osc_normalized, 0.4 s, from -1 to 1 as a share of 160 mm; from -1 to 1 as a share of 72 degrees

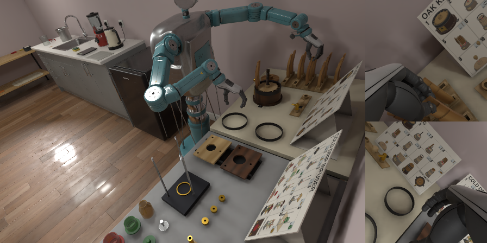R 412 -271 962, 0 0 -100, 100 0 0, 59, tips 15 10 124, 24 84 125, 6 84 125. L 689 263 962, -4 1 -100, -98 17 4, 3, tips 15 -39 123, 23 -56 125, 6 -57 125. Base. Camera 745 -1104 1575, -51 62 -60, 85 49 -21

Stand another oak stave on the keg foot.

[0.000, 0.000, 0.000, 0.000, 0.000, 0.000, -0.25, 0.000, 0.000, 0.000, 0.000, 0.000, 0.000, 0.000, 0.000, 0.000, -0.134, -0.165, 0.351, 0.000, 0.001, 0.070, 1.00, 0.000, 0.000, 0.000, 0.000, 0.000, 0.000, 0.000, 0.000, 0.000, 0.000, 0.000, 0.000]
